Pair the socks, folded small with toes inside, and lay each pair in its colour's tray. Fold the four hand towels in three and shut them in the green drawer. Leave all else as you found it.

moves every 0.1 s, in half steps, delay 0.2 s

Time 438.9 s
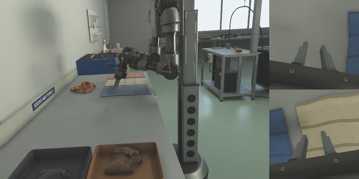C516 R458603742458591498495500600033e539569711 L462600615463593506517500598030e553569586

hold
hold
hold
R494500498
R482502495502498498500
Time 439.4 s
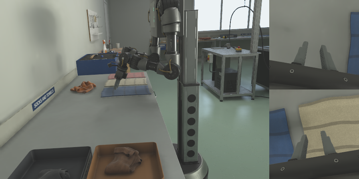C516 R457603741458591497493500600033e538569711 L463600614463593506516500599030e554569586

R464504488e484498501
R445504482504496498500e476496495
R429502471506494500500e468494491
R416500460506492502500e462494494
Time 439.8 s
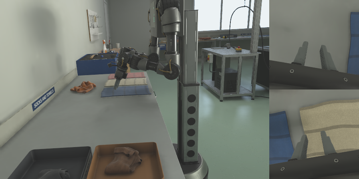C516 R452603739460591498492499600033e536569712 L463600614463593506516500599030e554569586

R404500446504492504500e458494494
R401500432502490506500e458492494
R401496418500488510500e456490492
R408496408497486512500e456488490
